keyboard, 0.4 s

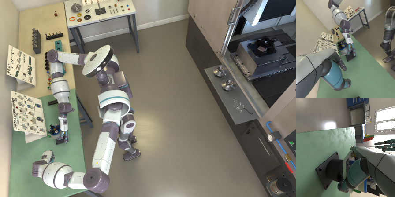R -869 1723 761, -69 68 -25, 43 11 -90, 111, tips 23 15 155, 38 178 119, 2 115 153. L -786 1581 466, -5 100 -2, 34 0 -94, 19, tips 22 -31 153, 23 -85 155, 9 -55 93. Base. Camera 1805, -4 84 53, 100 5 0

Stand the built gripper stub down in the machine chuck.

R> d1 r9 k1 j2 x15
